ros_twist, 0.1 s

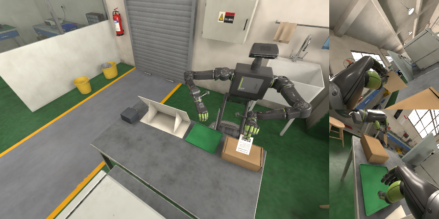R 474 -297 921, 12 15 -98, 73 65 18, 26, tips 15 26 124, 21 67 126, 4 67 125, -12 68 121, -27 70 109. L 624 0 997, 88 -9 -47, -47 4 -88, 0, tips 12 -42 123, 23 -50 125, 5 -52 125, -10 -43 56, -22 -42 51. Base. Camera 1361 -246 1825, -67 -29 -69, -37 93 -3

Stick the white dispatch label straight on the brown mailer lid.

right_twist: {linear: {x: 0.145, y: 0.158, z: 0.023}, angular: {x: 0.18, y: -0.23, z: 0.16}}
right_gripper: {position: 0.026}
right_thumb: {thumb_x: 0.000, thumb_y: 0.000, thumb_z: 0.000}
right_index: {index_x: 0.000, index_y: 0.000, index_z: 0.000}
right_middle: {middle_x: 0.000, middle_y: 0.000, middle_z: 0.000}
right_ring: {ring_x: 0.000, ring_y: 0.000, ring_z: 0.000}
right_little: {little_x: 0.000, little_y: 0.000, little_z: 0.000}
left_twist: {linear: {x: 0.021, y: 0.000, z: -0.057}, angular: {x: -0.02, y: -0.01, z: 0.03}}
left_gripper: {position: 0.000}
left_thumb: {thumb_x: 0.017, thumb_y: -0.003, thumb_z: 0.003}
left_index: {index_x: 0.000, index_y: 0.000, index_z: 0.000}
left_middle: {middle_x: 0.000, middle_y: 0.000, middle_z: 0.000}
left_ring: {ring_x: 0.000, ring_y: 0.000, ring_z: 0.000}
left_little: {little_x: 0.000, little_y: 0.000, little_z: 0.000}
cmd_vel: {linear: {x: 0.000, y: 0.000}, angular: {z: 0.00}}
